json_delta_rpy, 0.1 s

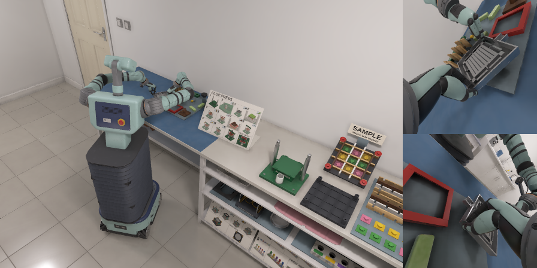R 586 -202 54, 9 5 -100, -51 86 0, 0, tips 13 35 104, 14 44 105, 5 38 53. L 616 -37 55, 0 0 -100, -52 86 0, 0, tips 13 -35 104, 14 -44 105, 5 -38 53. Base. Camera -1371 -783 1240, 78 13 -61, 18 -98 3

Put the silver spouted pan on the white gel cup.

{"right": {"position": {"x": -1.3, "y": -0.5, "z": 2.2}, "grip": 0.01}, "left": {"position": {"x": -0.2, "y": -0.3, "z": 1.3}, "rotation": {"roll": 0.0, "pitch": 0.1, "yaw": -0.5}}}
